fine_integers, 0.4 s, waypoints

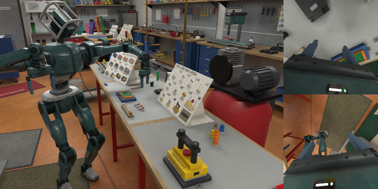R 357 -333 232, 0 0 -100, 0 -100 0, 110. L 441 417 84, -2 0 -100, 21 -98 0, 81. Base. Camera 1484 -847 622, -61 71 -36, 76 65 -1
35741,-33302,23196,-31391,14,-13,11000,44054,41668,8352,-31223,-3367,368,8117,0,0,0

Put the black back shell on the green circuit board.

35745,-33291,23176,-31393,14,-9,11000,50684,50879,7914,-29120,-11554,227,9017,17,0,-1
